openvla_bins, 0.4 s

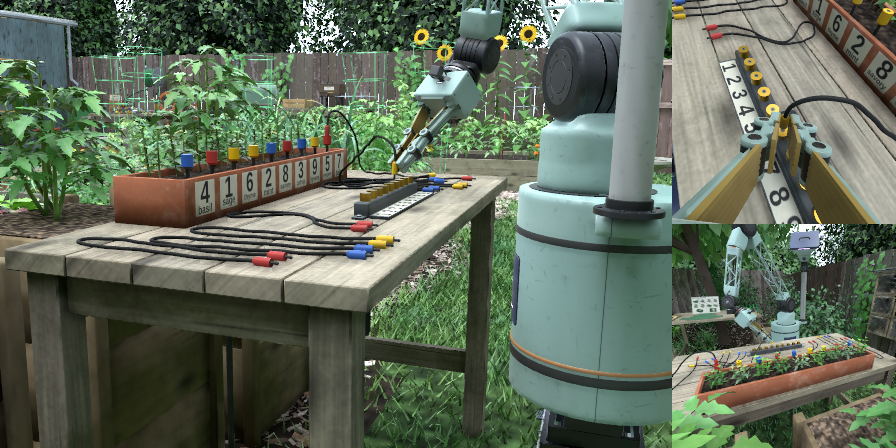R 145 -140 1531, -55 77 -31, -63 -14 76, 11. Camera 228, 1 -98 -18

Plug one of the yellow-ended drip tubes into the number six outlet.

128 135 129 129 128 128 0
